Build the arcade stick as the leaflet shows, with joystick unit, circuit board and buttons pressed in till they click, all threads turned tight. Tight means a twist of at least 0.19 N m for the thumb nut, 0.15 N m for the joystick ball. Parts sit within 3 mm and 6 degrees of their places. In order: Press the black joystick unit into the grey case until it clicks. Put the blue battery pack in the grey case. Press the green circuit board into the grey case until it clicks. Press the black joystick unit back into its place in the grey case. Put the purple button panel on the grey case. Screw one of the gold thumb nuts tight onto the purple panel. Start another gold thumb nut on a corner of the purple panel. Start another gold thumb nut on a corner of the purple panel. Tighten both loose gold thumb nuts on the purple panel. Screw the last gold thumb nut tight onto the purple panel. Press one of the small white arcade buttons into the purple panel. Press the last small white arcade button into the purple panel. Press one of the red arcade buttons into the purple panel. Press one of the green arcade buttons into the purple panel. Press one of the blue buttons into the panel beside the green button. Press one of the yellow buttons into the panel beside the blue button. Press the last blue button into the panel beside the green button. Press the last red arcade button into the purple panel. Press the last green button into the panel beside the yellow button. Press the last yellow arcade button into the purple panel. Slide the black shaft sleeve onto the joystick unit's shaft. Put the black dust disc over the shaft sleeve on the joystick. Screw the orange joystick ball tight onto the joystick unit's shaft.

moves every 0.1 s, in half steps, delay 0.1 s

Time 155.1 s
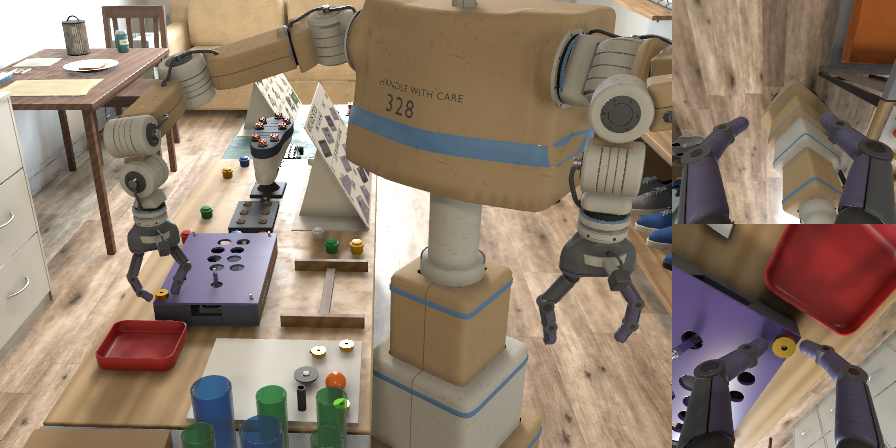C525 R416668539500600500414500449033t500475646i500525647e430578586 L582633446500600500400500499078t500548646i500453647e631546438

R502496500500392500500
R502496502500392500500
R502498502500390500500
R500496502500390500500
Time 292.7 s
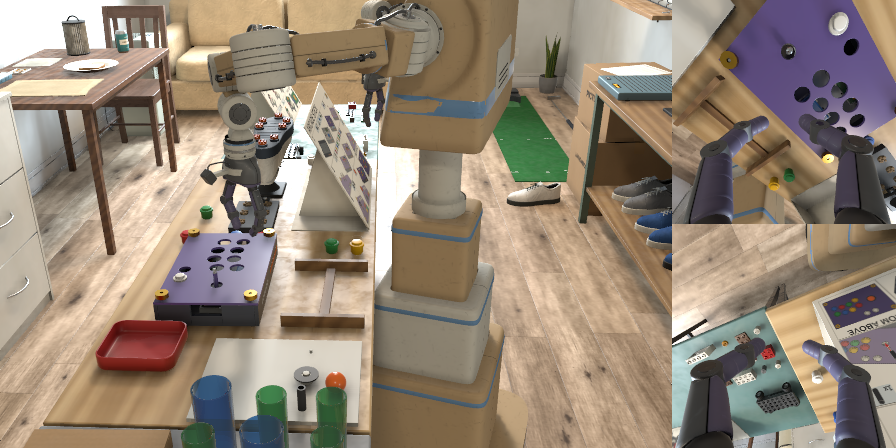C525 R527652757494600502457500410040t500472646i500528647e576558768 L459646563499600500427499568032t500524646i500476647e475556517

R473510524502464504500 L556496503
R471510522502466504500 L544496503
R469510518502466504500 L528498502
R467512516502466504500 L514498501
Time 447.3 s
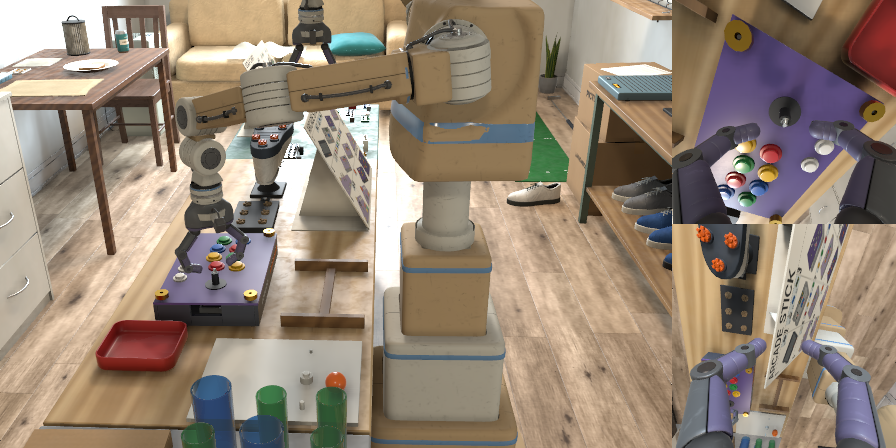C525 R488603672500600500600500509038t500473646i500527647e523521711 L440663552501600498411500455047t500533630i500469631e477570521

hold
hold
L502498498
hold
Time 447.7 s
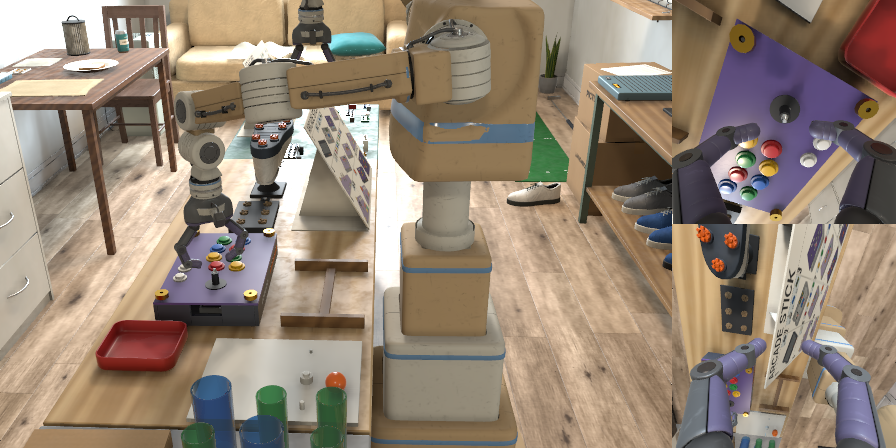C525 R488603672500600500600500508038t500473646i500527647e523521711 L440661552501600498411500455047t500533630i500469631e477569521

hold
hold
Lt500504505i500495505
Lt500516513i500481513
Lt500532516i500467516
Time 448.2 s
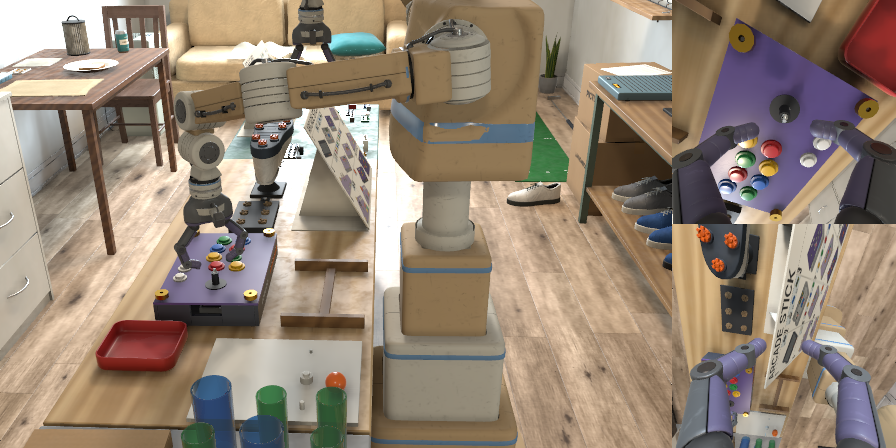C525 R488603672500600500600500509038t500473646i500527647e523521711 L440661552501600498411500455053t500535633i500466634e477569521

Lt500532511i500465510
Lt500522503
Lt500512499i500489500
hold
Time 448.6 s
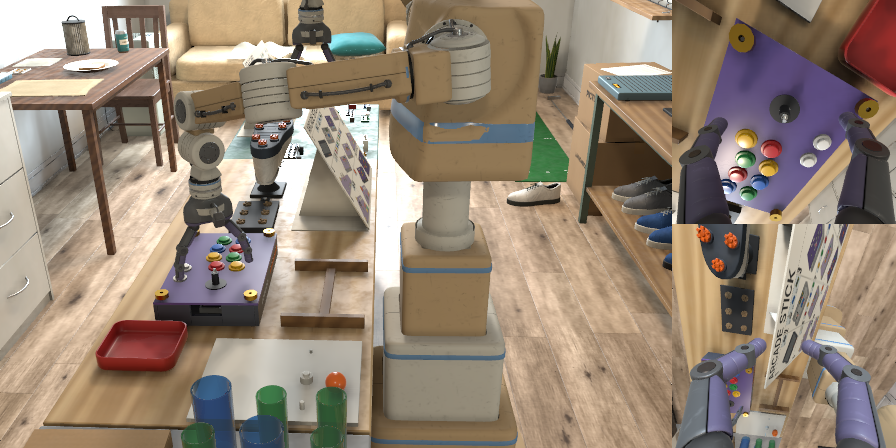C525 R488603672500600500600500509038t500473646i500527647e523521711 L440661552501600498411500455126t500571647i500427647e477569521

Li500499500
L504494498t500495500i500506500e500492506
L504474498t500488500i500512500e498474502
L506456494t500488499e496462492
L519468477500496500500t500491499i500510499e500474466
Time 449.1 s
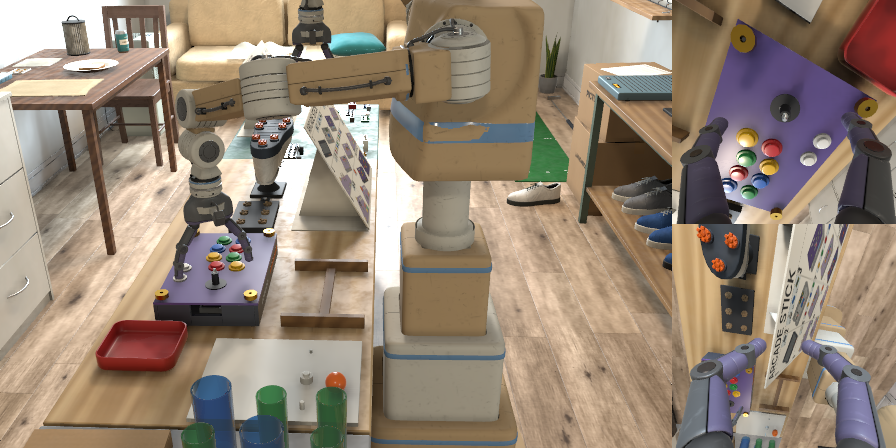C525 R488603672500600500600500509038t500473646i500527647e523521711 L440659552501600498411500455120t500568647i500432647e476566521

L536492458500492500500t500493499i500510499e501492442
L549506441502490500500t500495500i500511499
L558510431502488498500t500495500i500511500
L562510425500486498500t500494500i500513500
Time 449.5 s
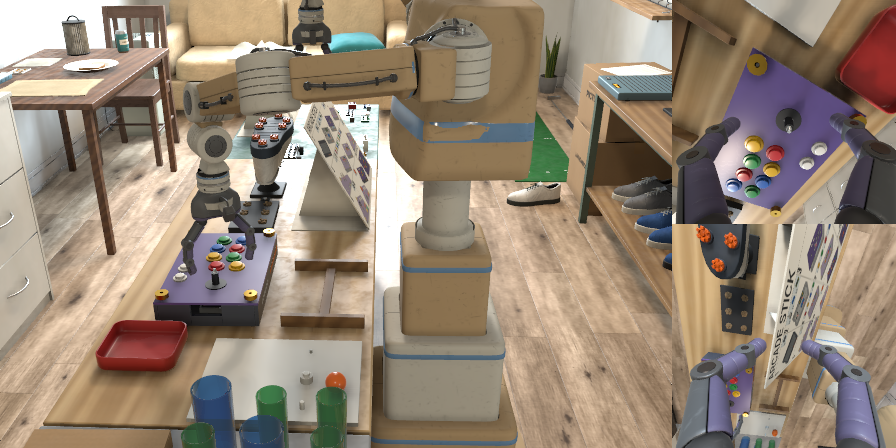C525 R488603672500600500600500509038t500473646i500527647e523521711 L446656545500600499413500451095t500557646i500445646e477563508

L569512420500484500500t500493500i500513500
L569512420500484500500t500492500i500512500
L569512420500486498500t500492500i500511500
L569512418500486498500t500492500i500505500
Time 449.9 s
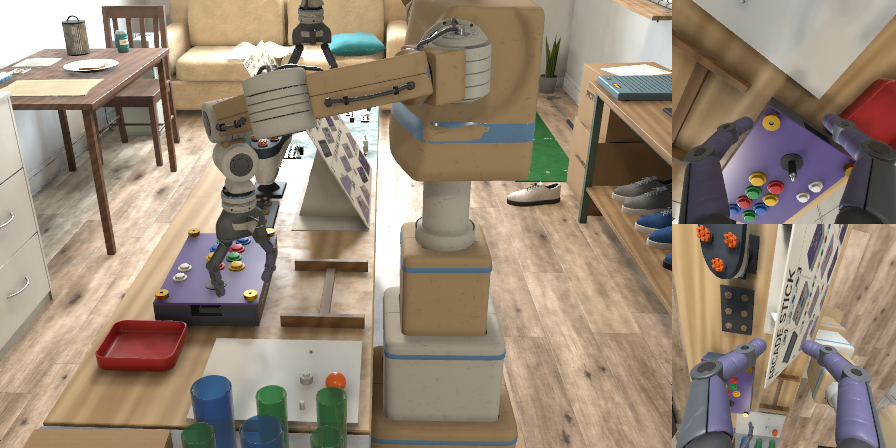C525 R488603672500600500600500508038t500473646i500527647e523521711 L462659526500600499420499440070t500548646i500462646e486565483

L569512418502484500500t500492500i500505500
L571514418500484500500t500490500
L569512420500486500500t500498500i500505499e562500433
L569512420500486498500t500496500i500509499e572500432
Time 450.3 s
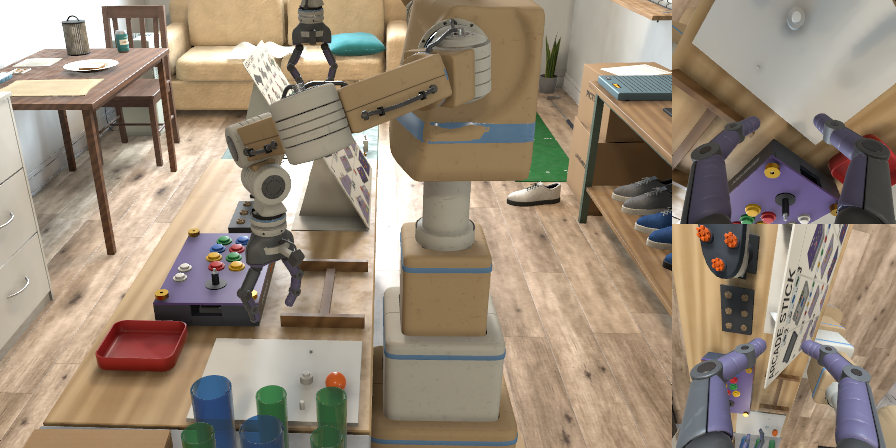C525 R488603672500600500600500508038t500473646i500527647e523521711 L474662512500600500426500433055t500539646i500467647e495567470

L567512422502484500500t500499500i500501500e580506438
L564512426500486500500t500494500i500504500
L560510431500488500500t500497500i500495501
L551506441500488500500
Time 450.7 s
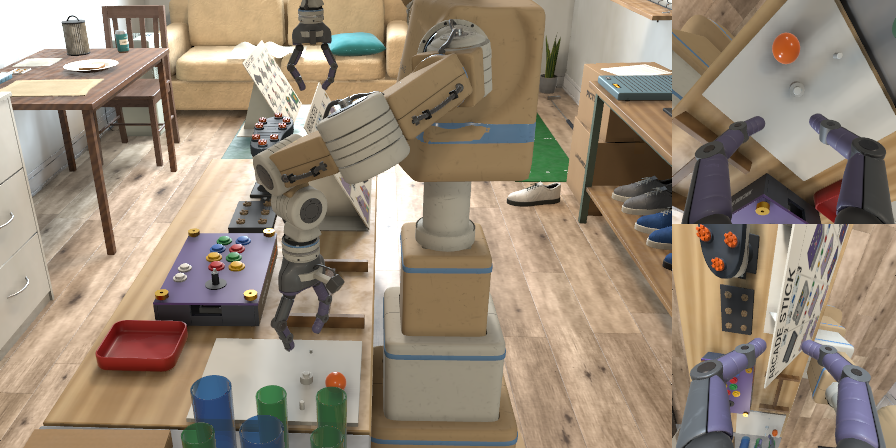C525 R488603671500600500600500508038t500473646i500527647e523521711 L487665495500600500433500425047t500535646i500471646e512567457

L543506452500490500500
L534504462500492500500
L526504471
L515500485498498500500
